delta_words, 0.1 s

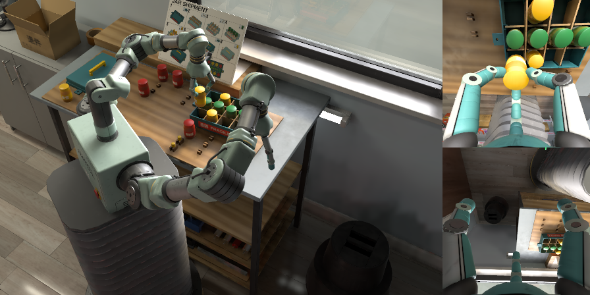R 81 1066 1026, 0 100 0, -53 0 85, 142, tips 0 -82 147, 71 41 147, -71 41 147. L -116 1270 1565, 0 100 0, 100 0 1, 38, tips 0 27 146, 24 -14 146, -23 -13 146. Base. Camera 2340, -2 72 70, 100 2 0

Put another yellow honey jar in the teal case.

R right 0 L right 61 down 1 near 36 cw 4 close 15t500486494i482512491m516509492 B500500500
